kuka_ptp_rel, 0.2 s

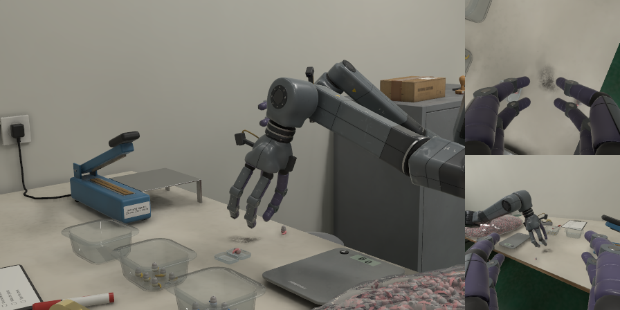R joints 4 12 6 128 86 -80 46, 579 -62 238, 28 95 -12, 96 -29 -2, 151, tips 22 -87 176, 22 87 176, -22 87 176, -22 -87 176. L joints 31 49 -36 117 48 -89 111, 660 239 70, 34 -8 -94, -39 -92 -6, 46, tips 22 33 176, 22 -33 176, -22 -32 176, -22 32 176. Torso joints 540. Camera 495 1529 469, 15 -97 -20, -99 -15 -3

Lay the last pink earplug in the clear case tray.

L: PTP_REL {A1 -5.60, A2 1.26, A3 0.60, A4 6.64, A5 -7.51, A6 3.60, A7 9.51}
L: GRIP(46.4)
